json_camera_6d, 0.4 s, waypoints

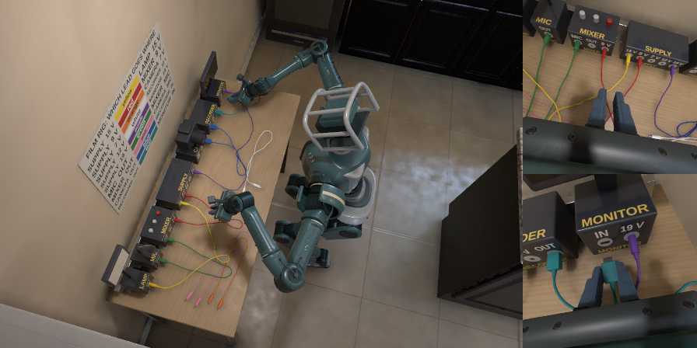R -142 -372 1982, -70 15 70, 25 -86 44, 21. L -187 140 1547, -60 22 77, 25 -86 44, 12. Base. Camera 2429, 2 -45 -89
{"right": {"position": [-0.142, -0.372, 1.982], "rotation": [-0.666, -0.486, -0.565, 0.253, -0.860, 0.442], "gripper": 0.021}, "left": {"position": [-0.187, 0.140, 1.547], "rotation": [-0.758, -0.459, -0.463, 0.254, -0.862, 0.439], "gripper": 0.012}, "base": [0.000, 0.000, 0.000]}

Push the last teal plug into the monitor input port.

{"right": {"position": [-0.147, -0.372, 1.985], "rotation": [-0.663, -0.489, -0.567, 0.255, -0.860, 0.443], "gripper": 0.000}, "left": {"position": [-0.187, 0.140, 1.547], "rotation": [-0.753, -0.463, -0.467, 0.254, -0.860, 0.442], "gripper": 0.012}, "base": [0.000, 0.000, 0.000]}
